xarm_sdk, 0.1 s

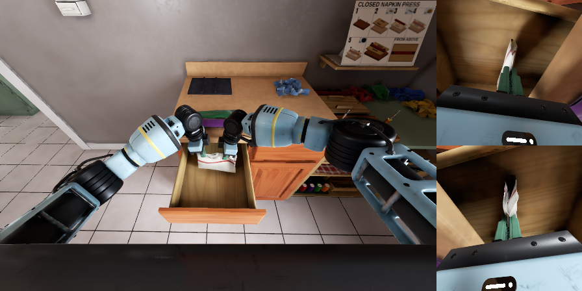R 559 -30 846, 5 16 -99, -100 -1 -5, 4. L 556 67 868, 5 -16 -99, 100 -5 6, 3. Base. Head 0 49. Camera 158 0 1375, 66 0 -75, 0 -100 0
right.set_servo_cartesian([558.7, -29.8, 845.7, -177.1, 8.9, -89.0])
right.set_gripper_position(30)
left.set_servo_cartesian([555.5, 66.9, 867.8, 176.5, 8.7, 86.4])
left.set_gripper_position(23)
base.move(0.0, 0.0, 0.0)
head.move(0.0, 48.6)

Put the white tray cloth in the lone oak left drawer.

right.set_servo_cartesian([553.7, -29.8, 841.7, -177.2, 8.9, -89.1])
right.set_gripper_position(47)
left.set_servo_cartesian([551.5, 67.8, 864.9, 176.6, 8.7, 86.5])
left.set_gripper_position(0)
base.move(-0.1, -0.1, 0.0)
head.move(0.2, 48.6)
